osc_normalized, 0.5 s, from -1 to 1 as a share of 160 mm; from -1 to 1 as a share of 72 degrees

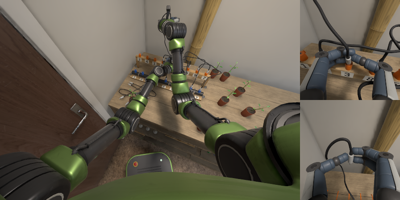R 852 -235 1255, 88 -43 -21, -42 -90 11, 5, tips 0 -11 128, 12 11 130, -12 12 130. L 764 -264 1029, 89 -37 -25, -39 -92 0, 0, tips 0 8 126, 12 2 127, -12 -13 130. Base. Camera 97 -8 1609, 51 -7 -86, -13 -99 0

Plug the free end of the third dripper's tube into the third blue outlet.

[0.004, -0.002, -0.003, 0.000, 0.000, 0.000, 1.00, 0.000, 0.000, 0.000, 0.000, 0.000, 0.000, 0.000, 0.000, 0.000, -0.003, -0.006, -0.060, 0.005, 0.008, -0.001, 1.00, 0.000, -0.013, -0.008, 0.000, 0.009, -0.007, 0.000, 0.006, -0.003, 0.000, 0.000, 0.000]
